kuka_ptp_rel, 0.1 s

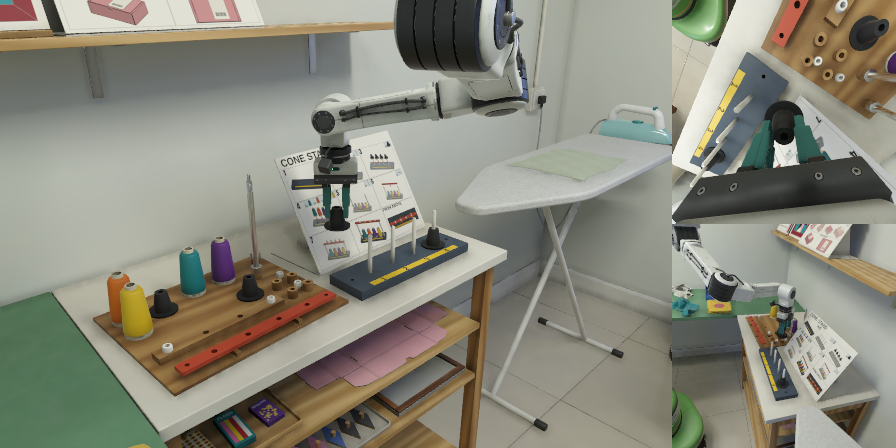R joints 96 73 -106 105 69 -80 81, 661 -380 969, 0 0 -100, 93 37 0, 30. Torso joints 583. Base. Camera 176 641 1396, 40 -84 -38, -91 -42 -2

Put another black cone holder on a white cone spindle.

PTP_REL {A1 2.15, A2 0.41, A3 0.15, A4 -0.59, A5 0.53, A6 0.19, A7 -2.84}
GRIP(25.3)
